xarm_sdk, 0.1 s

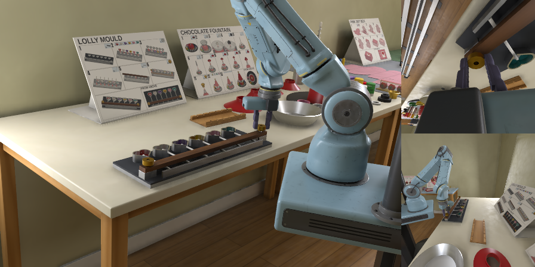R 271 -243 847, 0 0 -100, 91 42 0, 27. Base. Camera 145 1149 1303, 22 -91 -34, -96 -26 7
arm.set_servo_cartesian([271.2, -242.6, 847.4, -179.9, 0.0, 114.6])
arm.set_gripper_position(320)
base.move(0.0, 0.0, 0.0)

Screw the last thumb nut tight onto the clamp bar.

arm.set_servo_cartesian([271.8, -238.7, 847.4, -179.9, 0.0, 95.3])
arm.set_gripper_position(250)
base.move(0.1, 0.1, 0.0)
